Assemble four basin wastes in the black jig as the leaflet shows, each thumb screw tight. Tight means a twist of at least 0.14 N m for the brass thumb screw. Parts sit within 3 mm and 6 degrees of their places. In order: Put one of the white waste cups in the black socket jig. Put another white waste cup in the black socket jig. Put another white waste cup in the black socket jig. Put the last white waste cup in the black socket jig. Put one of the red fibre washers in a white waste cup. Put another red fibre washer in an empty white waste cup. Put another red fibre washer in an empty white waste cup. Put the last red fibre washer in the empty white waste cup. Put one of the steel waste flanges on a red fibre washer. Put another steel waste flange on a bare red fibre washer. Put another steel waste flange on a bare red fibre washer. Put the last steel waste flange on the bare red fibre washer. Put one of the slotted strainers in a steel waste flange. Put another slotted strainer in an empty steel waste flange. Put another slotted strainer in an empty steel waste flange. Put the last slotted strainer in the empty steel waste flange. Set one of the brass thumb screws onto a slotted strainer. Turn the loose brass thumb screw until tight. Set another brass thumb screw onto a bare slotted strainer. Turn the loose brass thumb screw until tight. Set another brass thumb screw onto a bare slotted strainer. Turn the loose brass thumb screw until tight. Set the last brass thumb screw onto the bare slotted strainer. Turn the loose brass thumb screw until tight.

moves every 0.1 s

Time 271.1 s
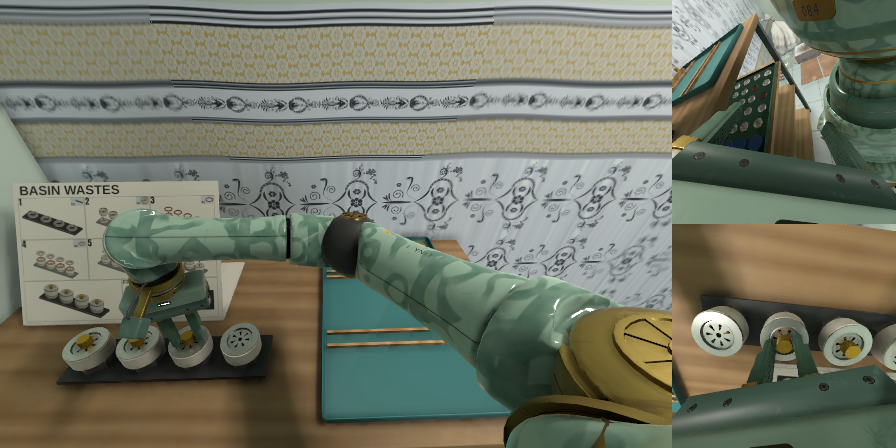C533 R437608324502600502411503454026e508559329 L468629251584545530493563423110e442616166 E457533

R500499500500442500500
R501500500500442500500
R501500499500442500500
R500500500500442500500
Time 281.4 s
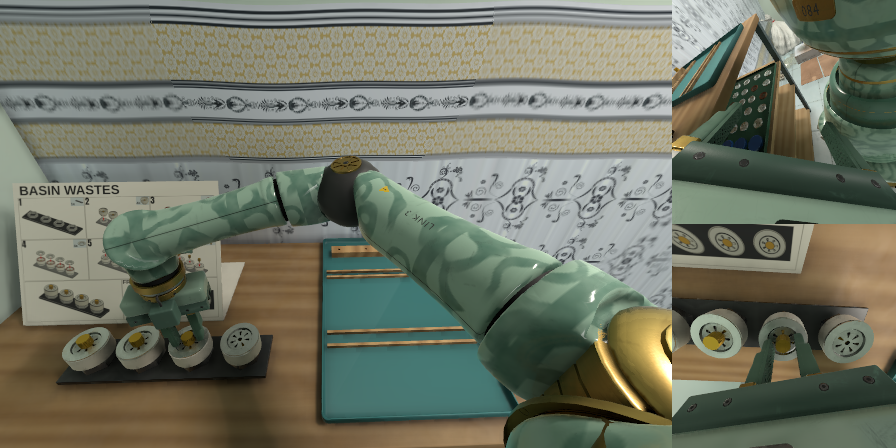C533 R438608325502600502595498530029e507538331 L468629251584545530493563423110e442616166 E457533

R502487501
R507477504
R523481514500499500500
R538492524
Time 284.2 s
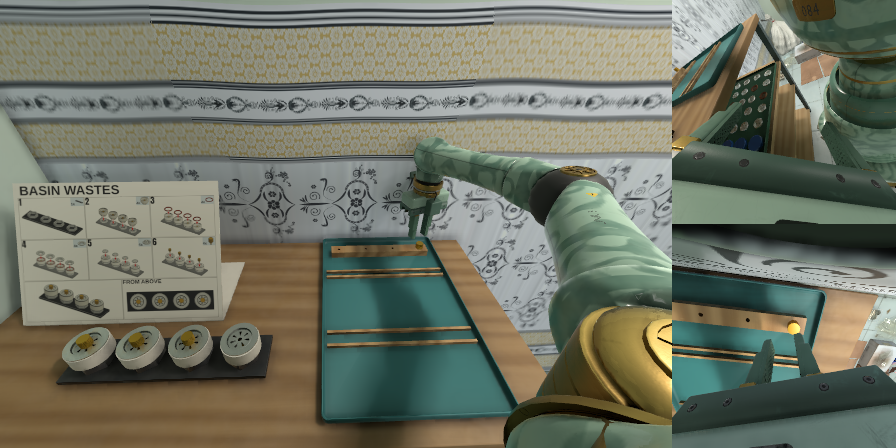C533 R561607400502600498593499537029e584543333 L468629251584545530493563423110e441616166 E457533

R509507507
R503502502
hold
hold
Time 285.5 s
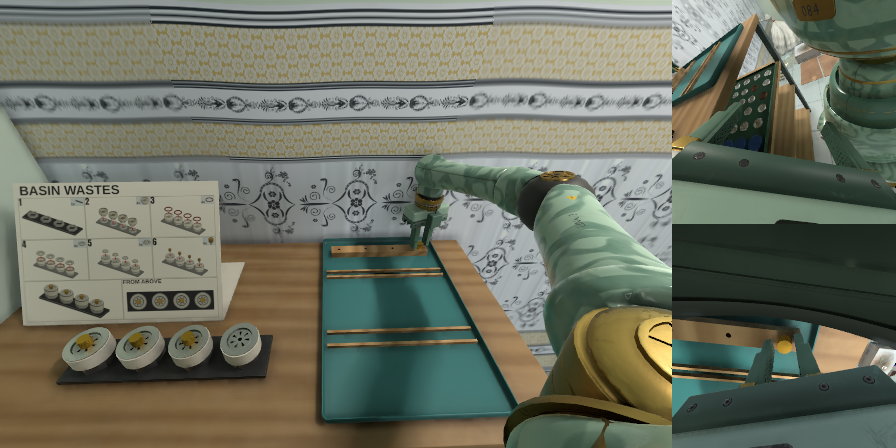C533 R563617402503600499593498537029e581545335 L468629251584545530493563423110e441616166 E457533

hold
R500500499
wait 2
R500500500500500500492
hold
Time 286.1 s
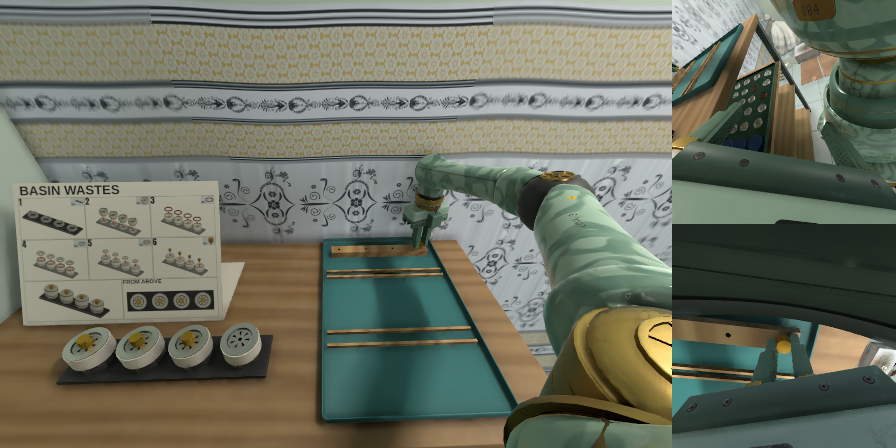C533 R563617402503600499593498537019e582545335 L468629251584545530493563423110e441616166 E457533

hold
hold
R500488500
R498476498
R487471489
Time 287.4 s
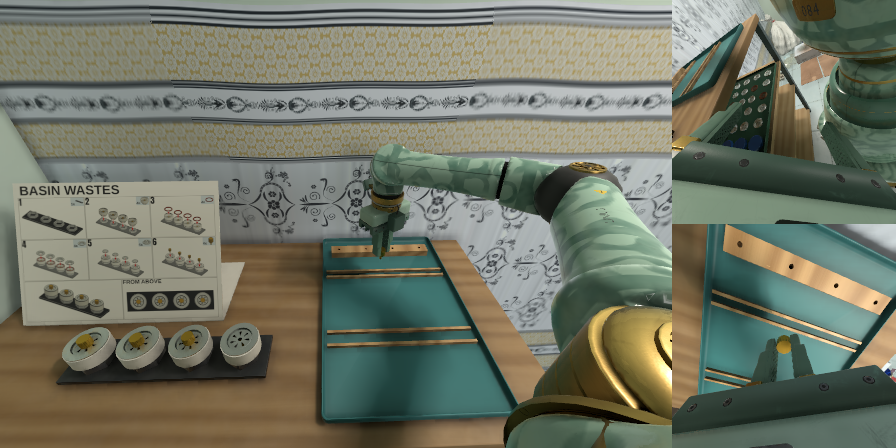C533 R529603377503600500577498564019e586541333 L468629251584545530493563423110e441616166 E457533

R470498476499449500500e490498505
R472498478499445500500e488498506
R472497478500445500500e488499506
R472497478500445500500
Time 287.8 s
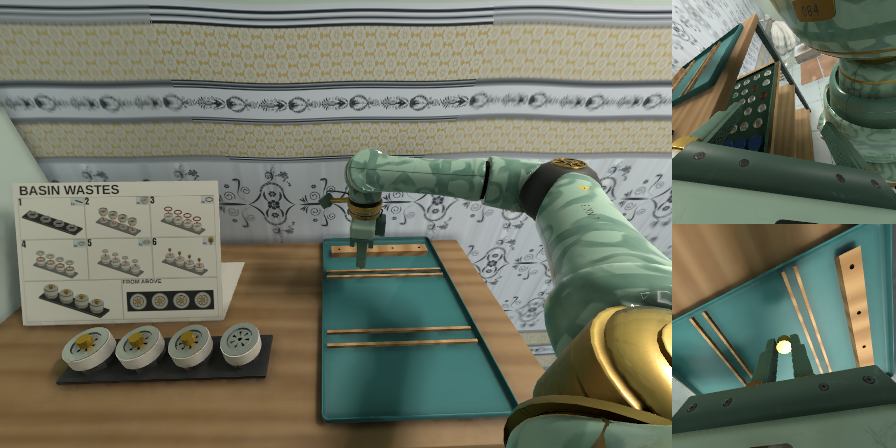C533 R517602368503600500505499600019e581541335 L468629251584545529493563423110e442615166 E457533

R472496479500445500500
R473497478499445500500
R473497478499445500500
R473497478500445500500
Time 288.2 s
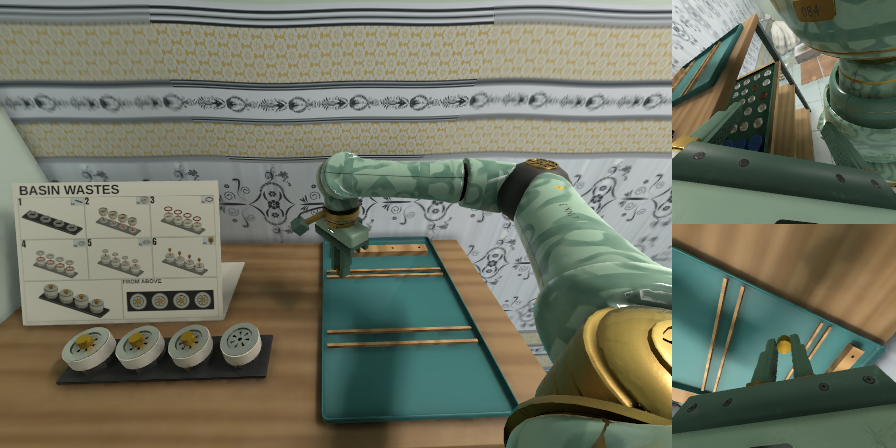C533 R505601358503600500429502570019e574542338 L468629251584545530493563423110e442616166 E457533

R472497478500445501500
R472497478500445501500
R473498478500445500500
R473498479500445500500e474503505
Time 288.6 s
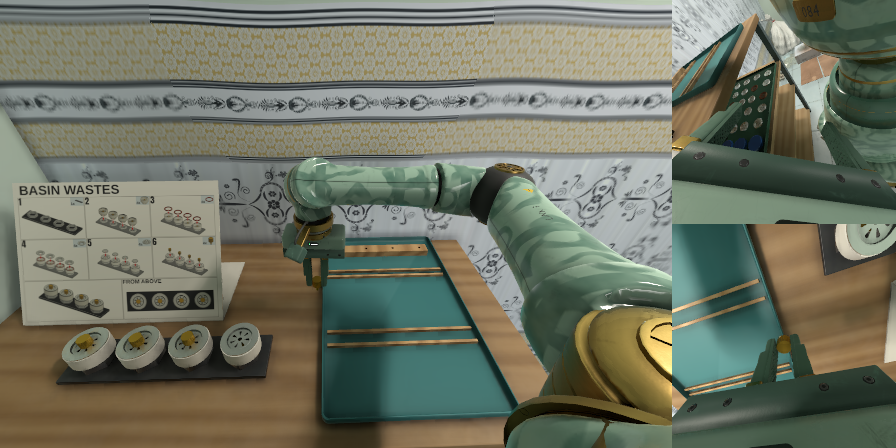C533 R492600349502600500400502494019e564544341 L468629251584545530493563423110e442616166 E457533

R472498479500445500500
R473499478500445500500
R473500478500445500500
R473499479500445501500
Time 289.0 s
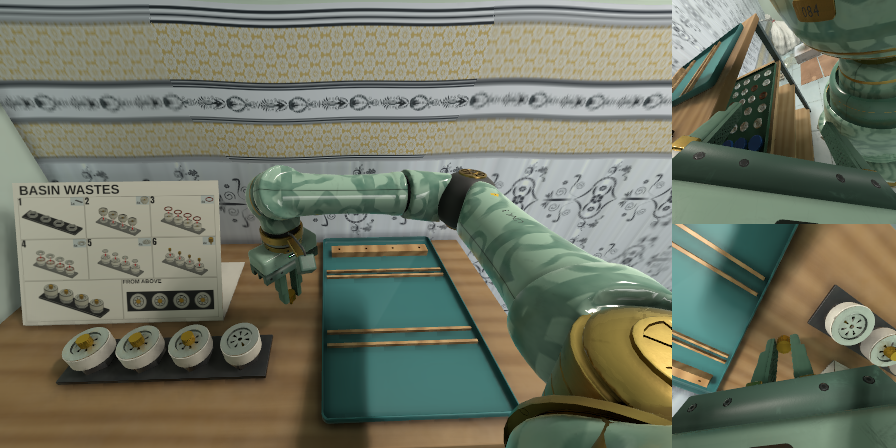C533 R481600341503600501430503428019e552547342 L468629251584545530493563423110e441616166 E457533

R473499479500445501500
R473500478500445500500
R473500478500445500500
R473499478500445500500
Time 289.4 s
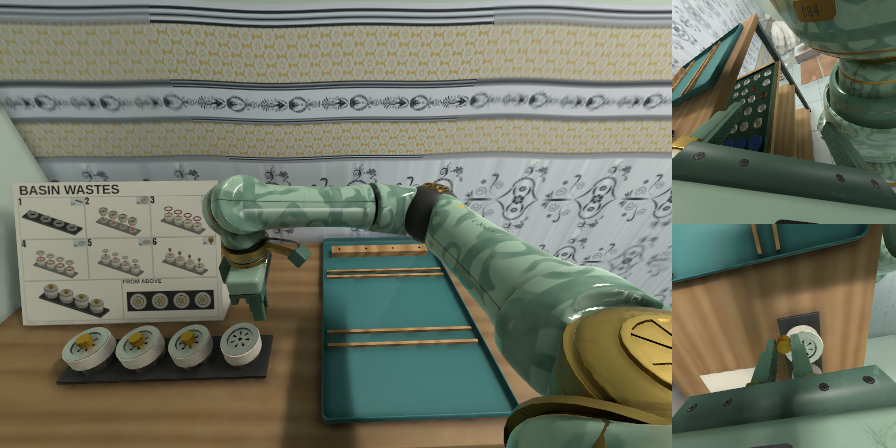C533 R468600331502600501518501402019e539552341 L468629251584545530493563423110e442616166 E457533

R474500479500448500500
R480504484500458500500
R488508490500470500500
R494505495500485501500
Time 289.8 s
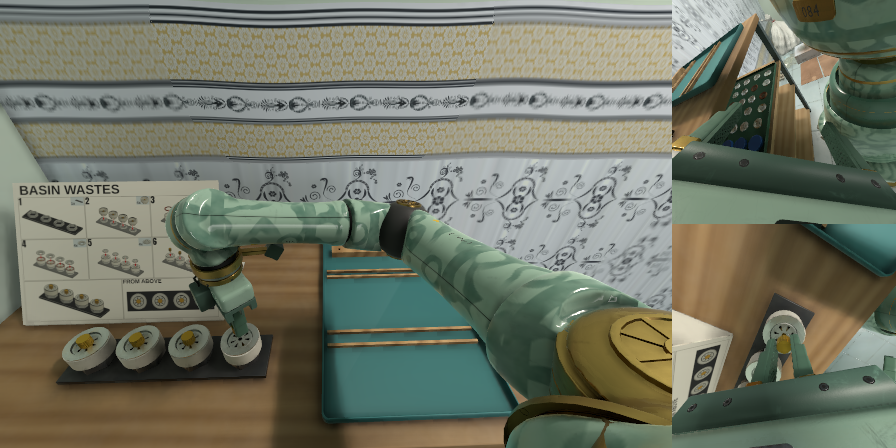C533 R460602325503600501568499426019e529558338 L468629251584545530493563423110e442616166 E457533

R498501499500496501500
hold
R501500500500500500500
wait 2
R501500499500500499500
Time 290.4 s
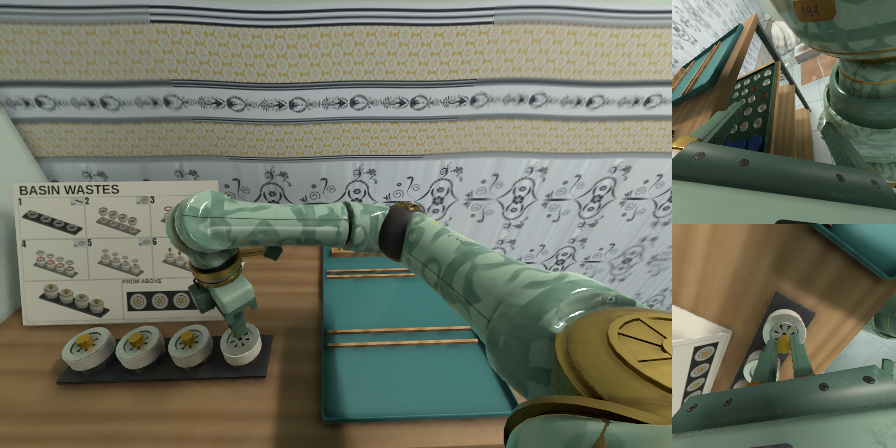C533 R460602325502600501569500427019e529559338 L468629251584545530493563423110e442616166 E457533

R501502499499500499500
R500504499
R500505500
R500505500
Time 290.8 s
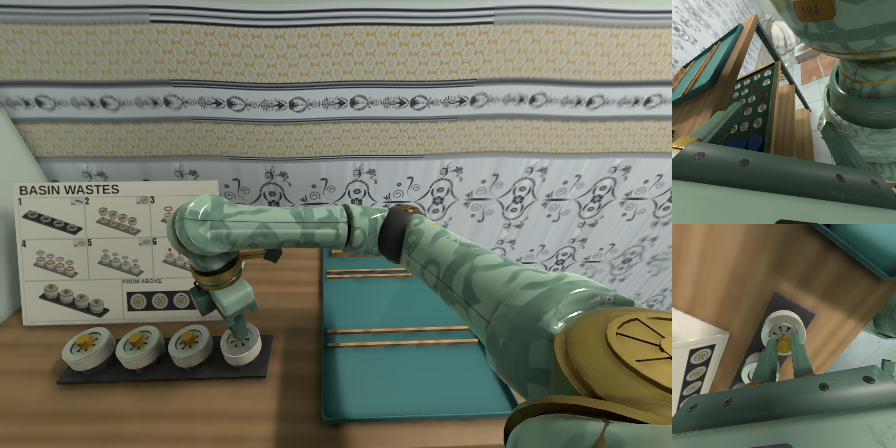C533 R460604325503600500569498427019e529560338 L468629251584545530493563423110e442616166 E457533

R500505499
R501505499
R501505500
R500504500
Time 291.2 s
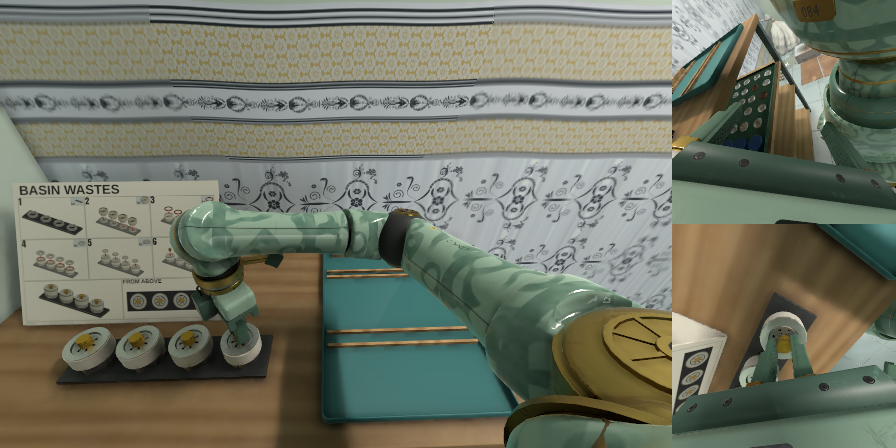C533 R460606325503600501569498428019e529562337 L468629251584545530493563423110e442616166 E457533

R500502500
R500499500
hold
hold
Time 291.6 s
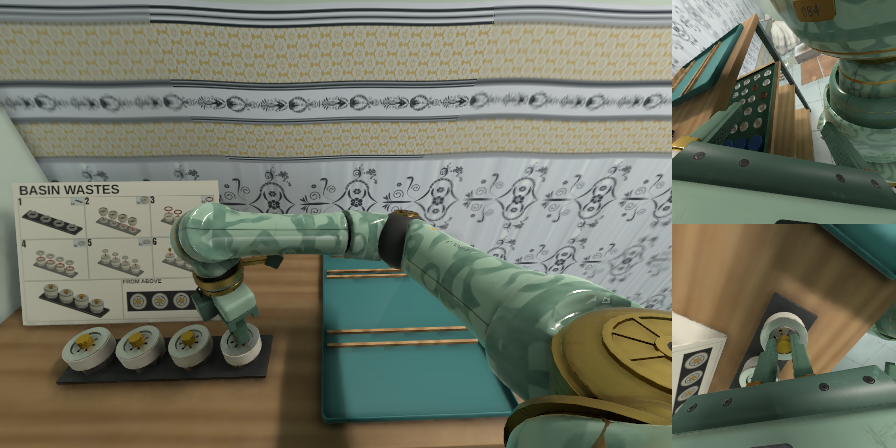C533 R460607325503600501569498427019e529562337 L468629251584545530493563423110e442616166 E457533

hold
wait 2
R501499499500524500500
R501500499500549500500
R501500499500558500500
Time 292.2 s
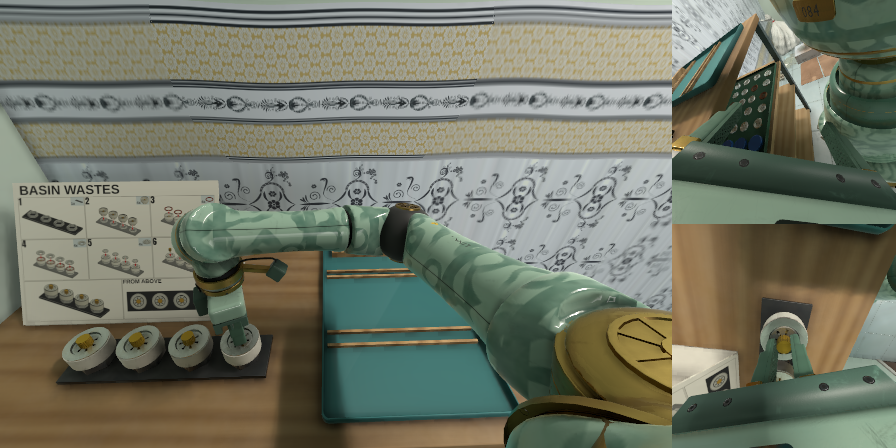C533 R460607325502600500528500404019e530560338 L468629251584545530493563423110e442616166 E457533

R501500499500559500500
R500500500500559500500
R500500500500559500500
R500500500500559500500
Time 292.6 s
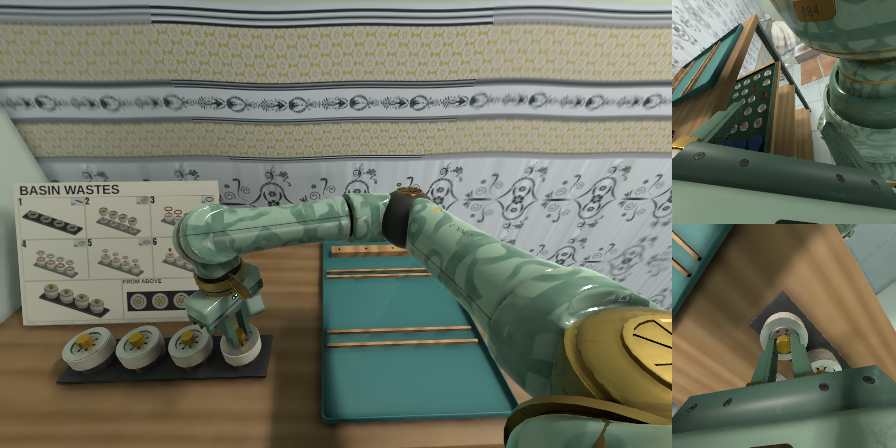C533 R460607325502600500443501418019e530553339 L468629251584545530493563423110e442616166 E457533

R500500500500559500500
R500500500500559500500
R500500500500559500500
R500500500500559500500
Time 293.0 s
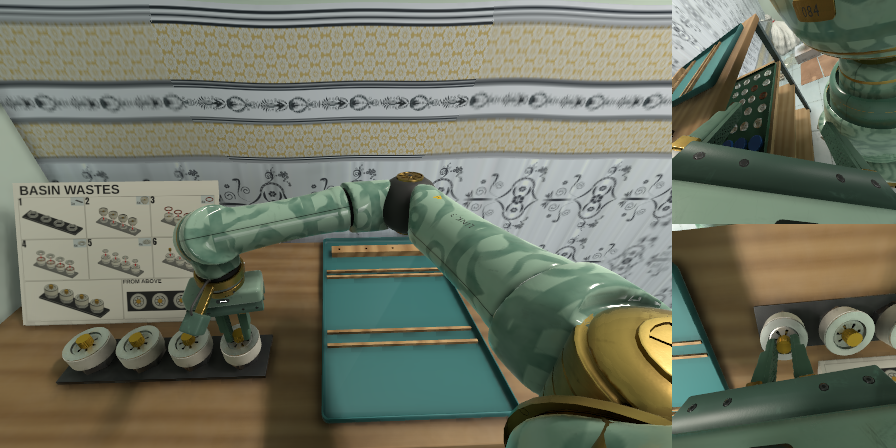C533 R460607325501600501400501494019e530548340 L468629251584545530493563423110e442616166 E457533

R501500500500559499500
R501500501500559499500
R501500501500559499500
R501500500501559499500
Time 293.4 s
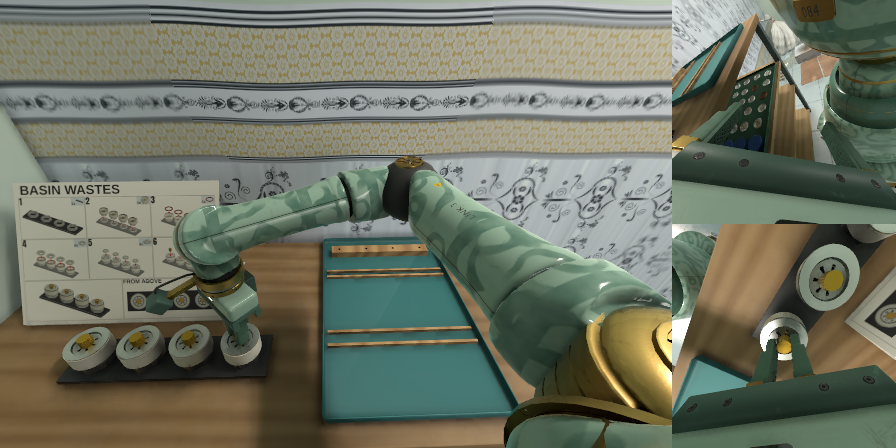C533 R460607325502600501433500574019e529542340 L468629251584545530493563423110e442616166 E457533

R501500500501559500500
R501500500500558500500
R501500501499558500500
R501500500500559500500
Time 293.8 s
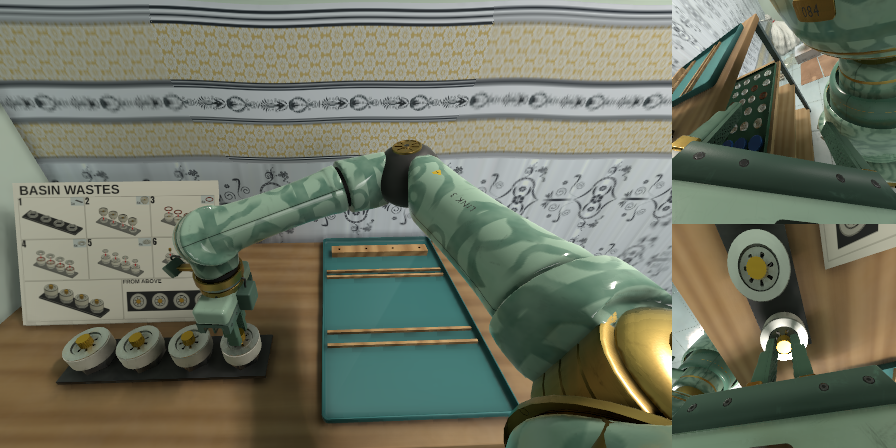C533 R460607326502600502516498599019e528536340 L468629251584545530493563423110e442616166 E457533

R501500500500559499500
R501500500500559499500
R501500500500559500500
R502500500500559500500
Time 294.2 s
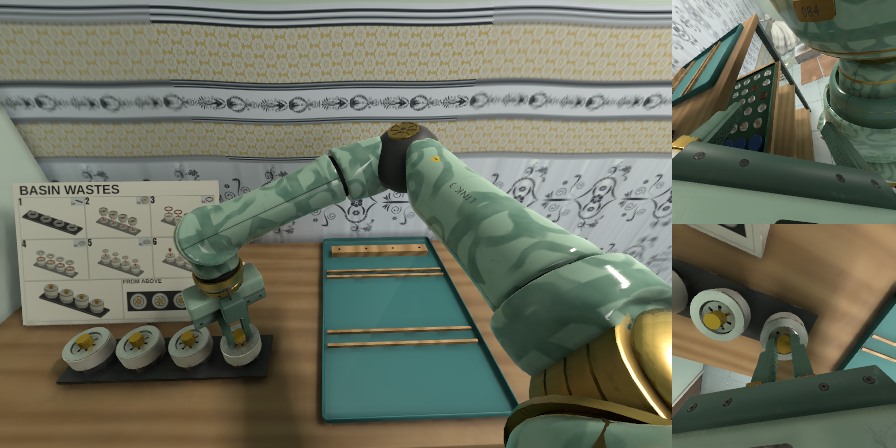C533 R460607326502600501587498549019e526529339 L468629251584545530493563423110e442616166 E457533

R501500500500559500500
R501500500500558500500
R501500500501554500500
R501500500501534500500
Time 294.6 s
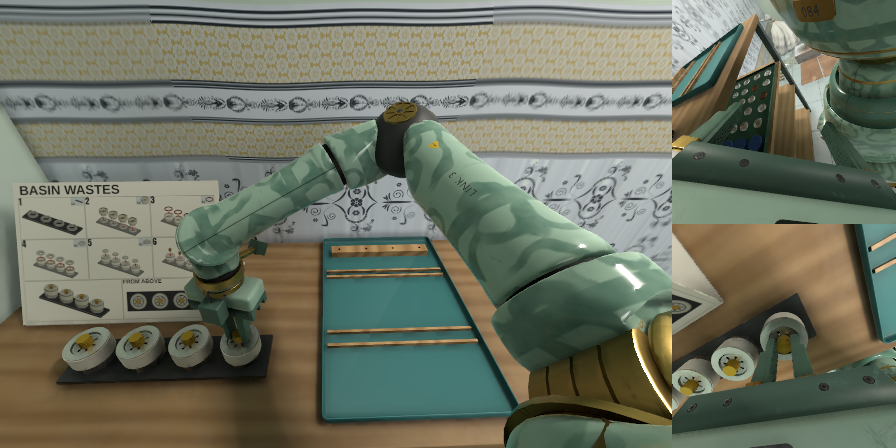C533 R460607326502600501597499476019e525523337 L468629251584545530493563423110e442616166 E457533

R501500500500512500500
R501500500500502500500
hold
hold
R501500500500500499510
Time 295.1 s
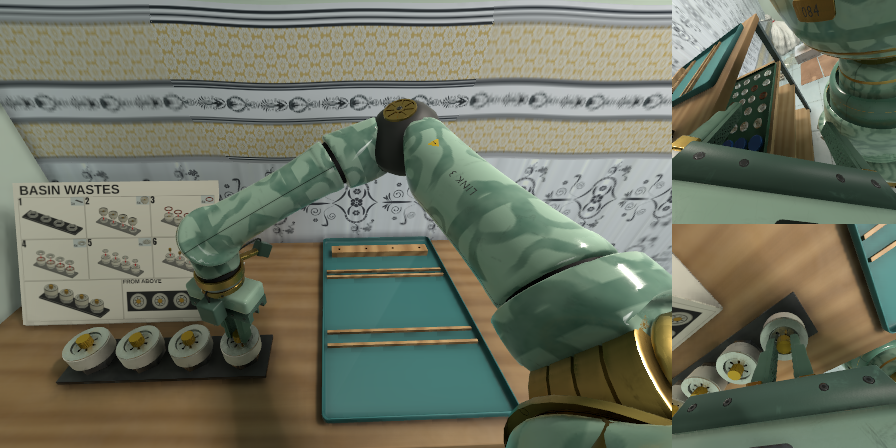C533 R460607326502600502594499466019e524522336 L468629251584545530493563423110e442616166 E457533

R501500500500500499507
hold
hold
R500499499500496500500
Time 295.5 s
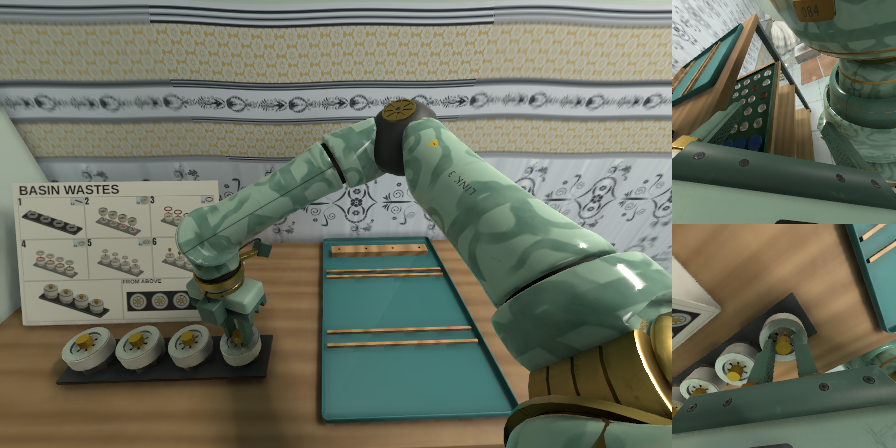C533 R460607326503600501594498466026e524522336 L468629251584545530493563423110e442616166 E457533

R500499499500475500500
R500499500500453500500
R500500500500444500500
R500500500500443500500e504514504
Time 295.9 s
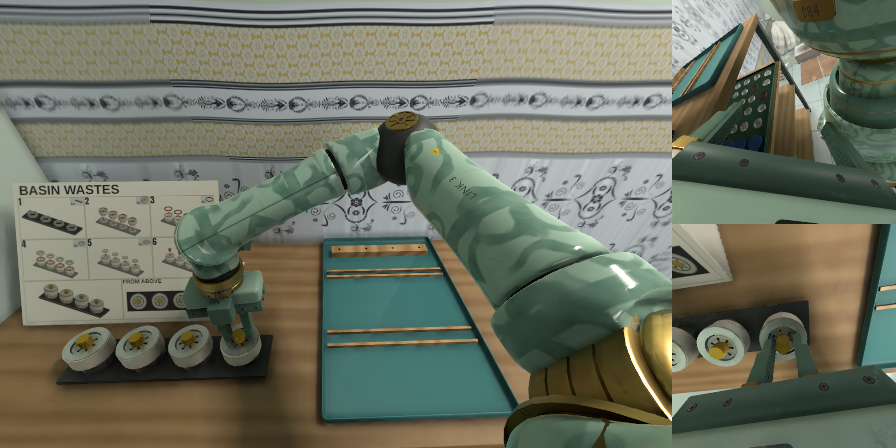C533 R460607326503600502597497523026e526527338 L468629251584545530493563423110e442616166 E457533

R500500500500442500500
R500500499500442500500
R501500499500442500500
R501499500500442500500
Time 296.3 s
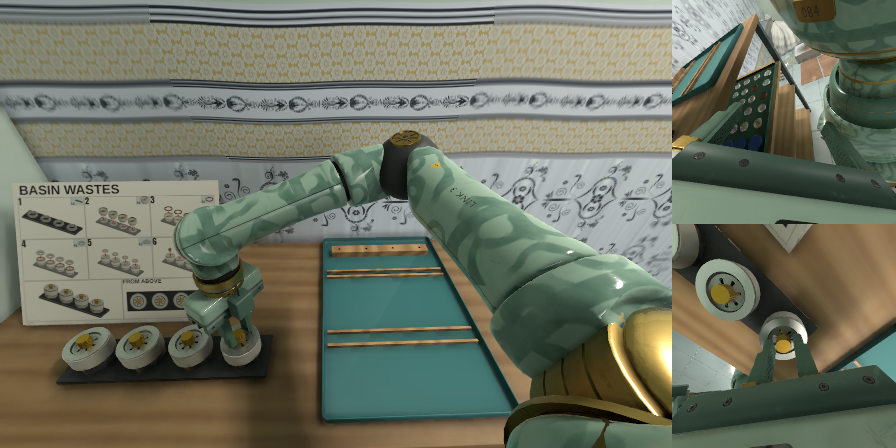C533 R460607326502600502544497590026e528533339 L468629251584545530493563423110e442616166 E457533

R500499500500442500500
R500500500500442500500
R500500500500442500500
R500500500500442500500
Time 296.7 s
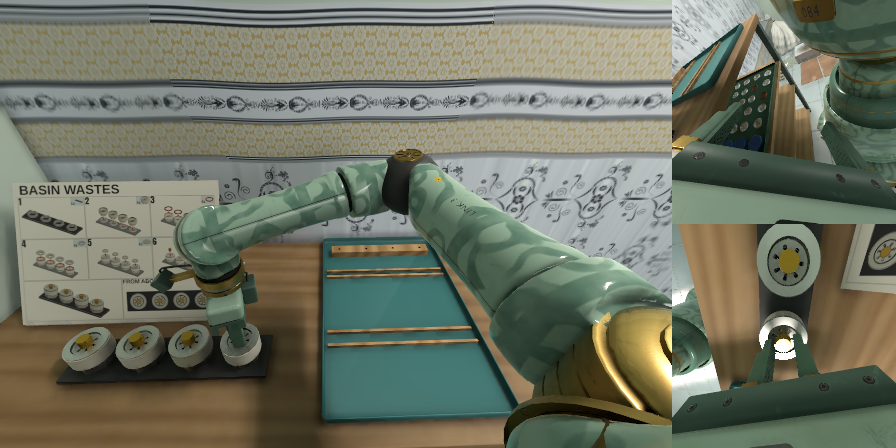C533 R460607325502600501458500591026e529540340 L468629251584545530493563423110e442616166 E457533

R500500500500442500500
R501500499500442500500
R501500499501442500500
R500499500501442500500
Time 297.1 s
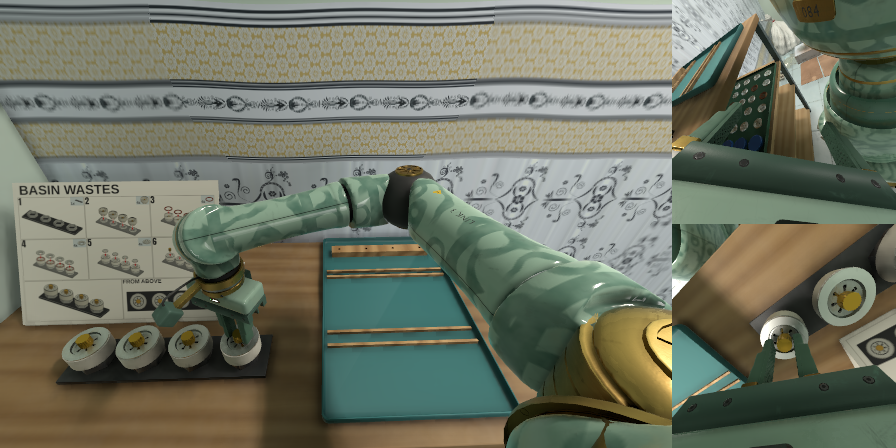C533 R460607325502600501407502536026e530546340 L468629251584545530493563423110e442616166 E457533

R500499500500442500500
R500500499500442500500
R500500499500442500500
R500500500500442500500
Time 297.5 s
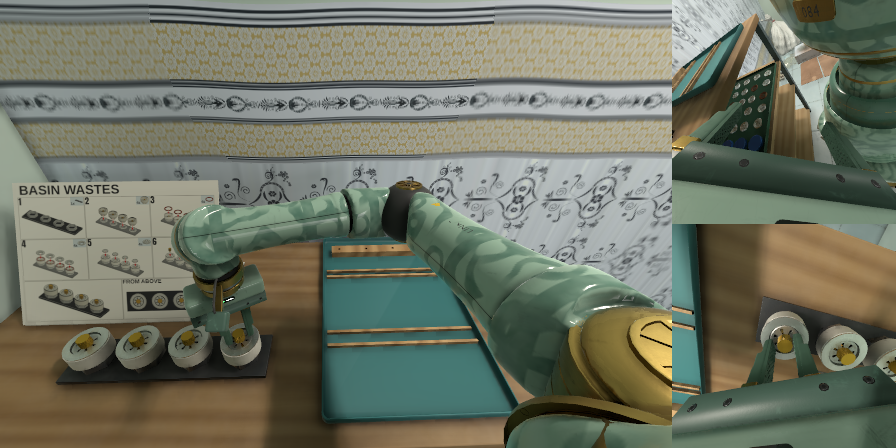C533 R460607325502600501419503441026e530552339 L468629251584545530493563423110e442616166 E457533

R500500500500442500500
R501500500500442500500
R501500500500442500500
R500500499500446500486
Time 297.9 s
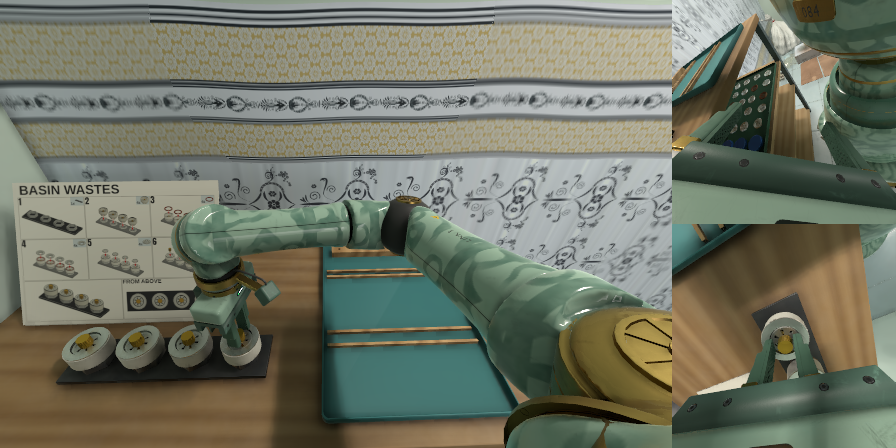C533 R460607325502600501494501400026e530557338 L468629251584545530493563423110e442616166 E457533

R500499499500467500500
R500499500500488500500
hold
R501500500500504500500
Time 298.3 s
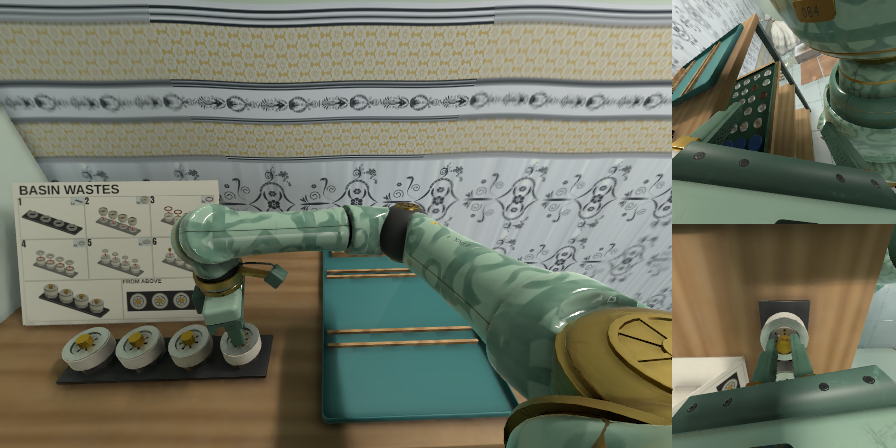C533 R460607325502600501525501403019e529559338 L468629251584545530493563423110e442616166 E457533

R501500499500525500492
R500500499500547500500
R500500500500557500500
R500500500500558500500
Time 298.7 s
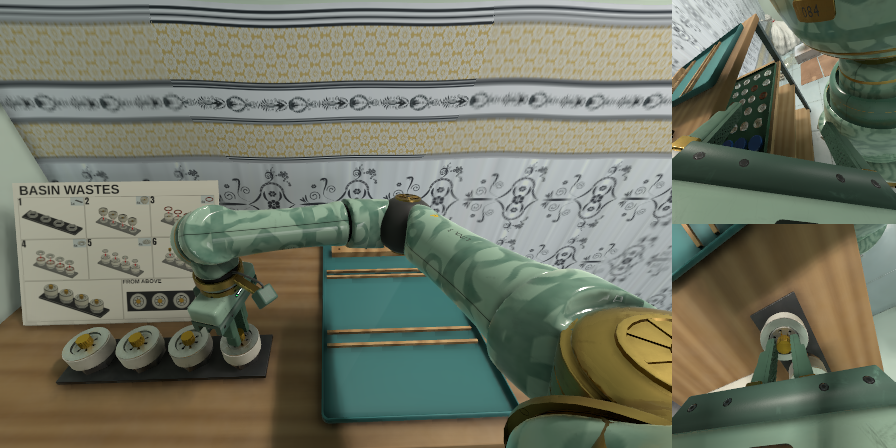C533 R460607325502600501466502406019e530555339 L468629251584545530493563423110e441616166 E457533

R501500500500558500500
R501500501501558500500
R500500501501558500500
R500500501500558500500
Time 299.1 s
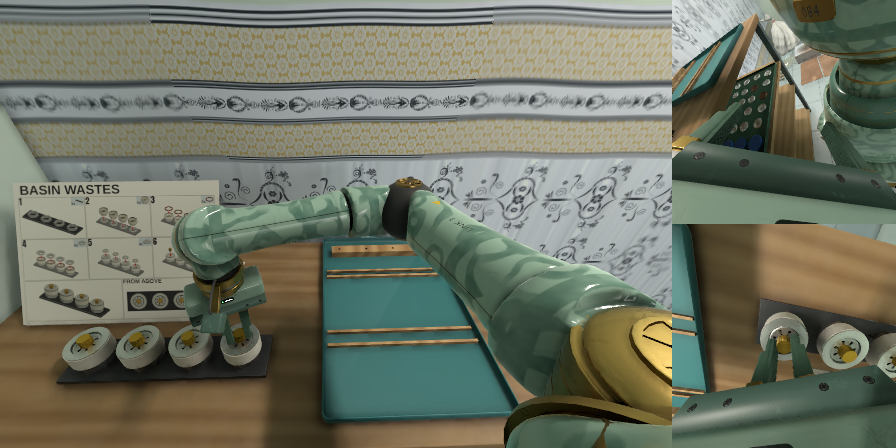C533 R460607325502600501406503466019e530549340 L468629251584545530493563423110e442616166 E457533

R501500501500558500500
R501500501501558500500
R501500500501558500500
R501500500500558500500
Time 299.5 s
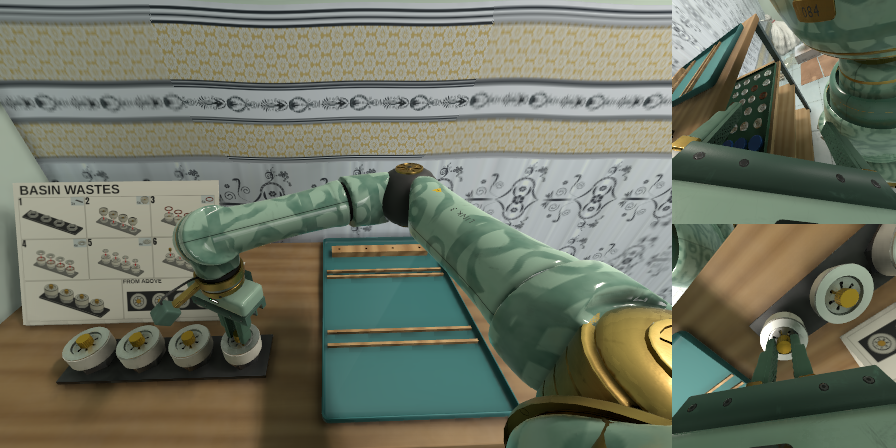C533 R460607325502600502414501551019e529543340 L468629251584545530493563423110e442616166 E457533

R500500500500558500500
R500500500500558499500
R501500501500558499500
R501500501500558500500
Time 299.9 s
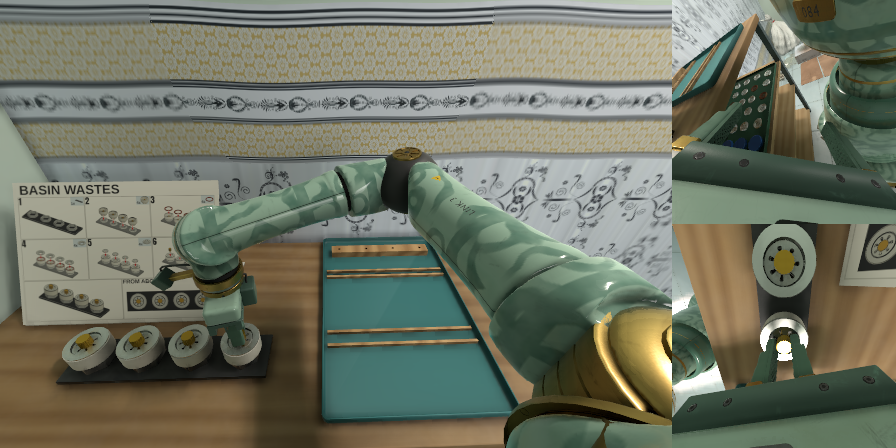C533 R460607325502600501485499599019e528538340 L468629251584545530493563423110e442616166 E457533

R501500500501558500500
R501500500501558500500
R501500500500558500500
R501500500500558500500e495482496
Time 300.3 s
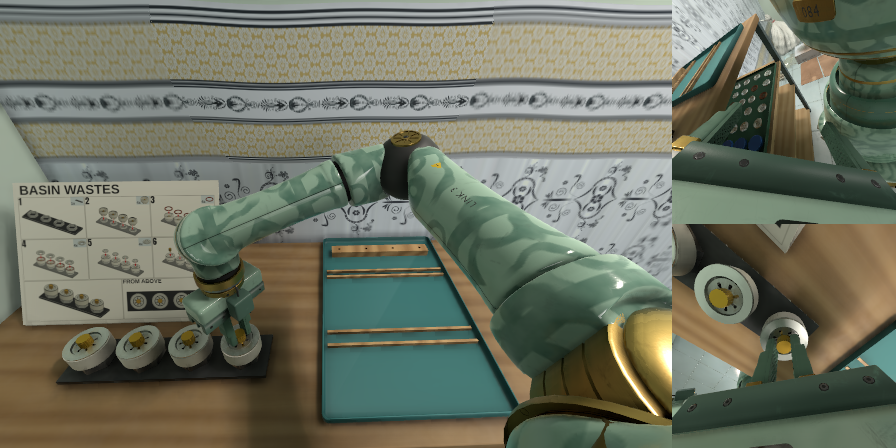C533 R460607326502600501558498581019e527532339 L468629251584545530493563423110e442616166 E457533

R501500500500558499500
R501500500500558499500
R501500500501558500500
R501500500501554500500
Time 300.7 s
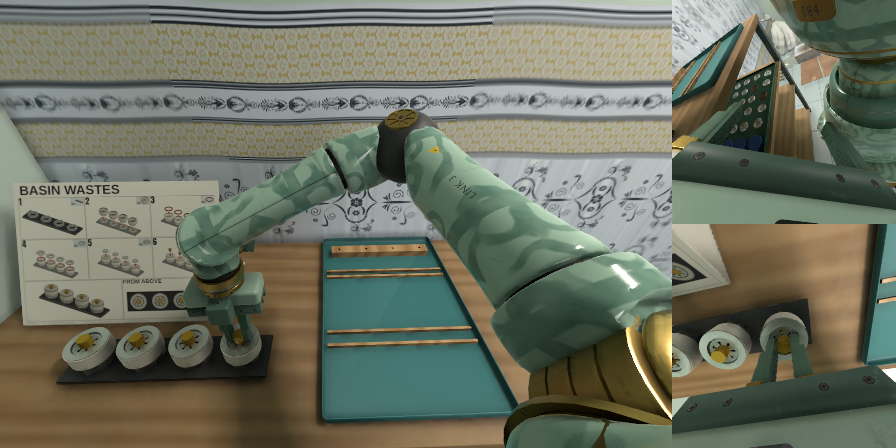C533 R460607326502600501600498495019e525524337 L468629251584545530493563423110e442616166 E457533

R501500500500533499500
R501500500500512499500
hold
hold
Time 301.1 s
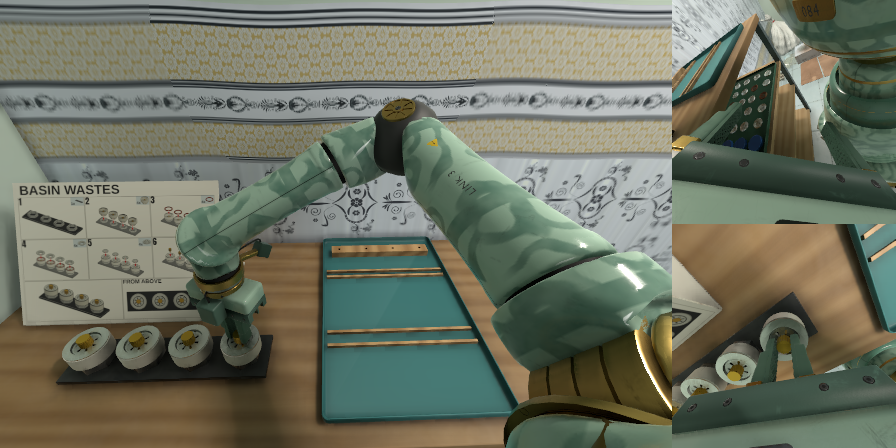C533 R460607326502600501594499465019e524522336 L468629251584545530493563423110e442616166 E457533

R501499499500499500510
R501499499500499500507
hold
hold
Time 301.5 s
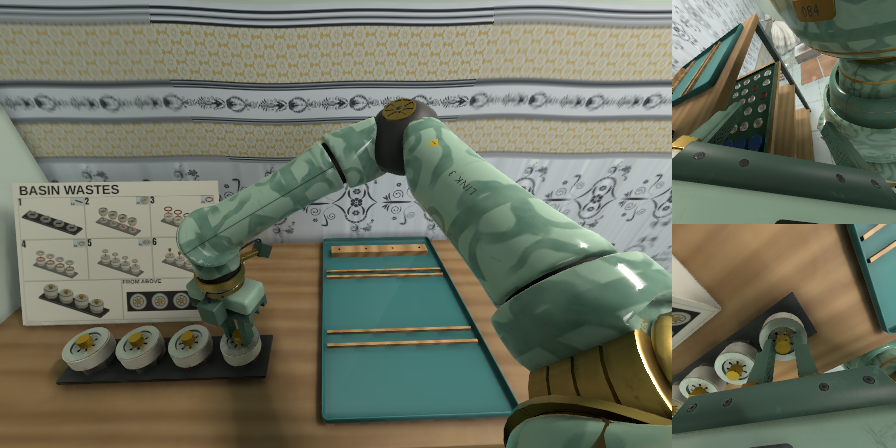C533 R460607326502600501594499466026e524522336 L468629251584545530493563423110e441616166 E457533

R499500500500496500500
R500500500500476500500
R500500500500454500500
R500499500500444500500
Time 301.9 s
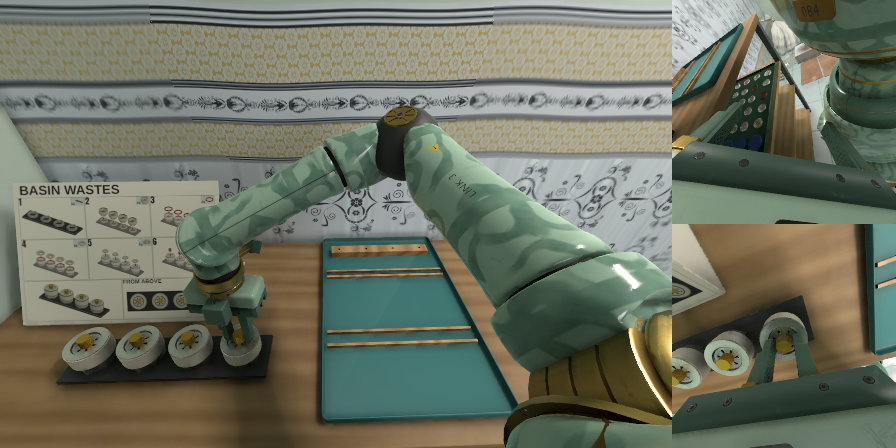C533 R460607326502600501600498502026e525525337 L468629251584545530493563423110e442616166 E457533

R500499500500442500500
R501500500500442500500
R501500499500442500500
R500500499500442500500
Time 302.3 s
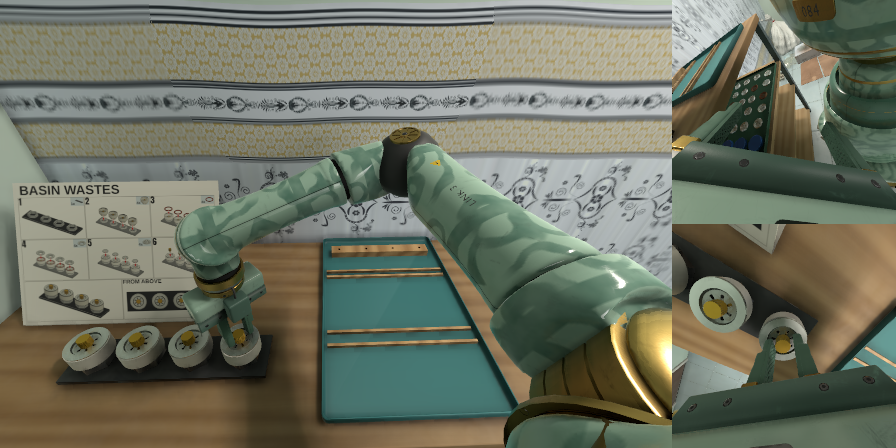C533 R460607326502600501571497571026e527532339 L468629251584545530493563423110e442616166 E457533

R500500500500442500500
R500500500500442500500
R500500500500442500500
R501500500500442500500
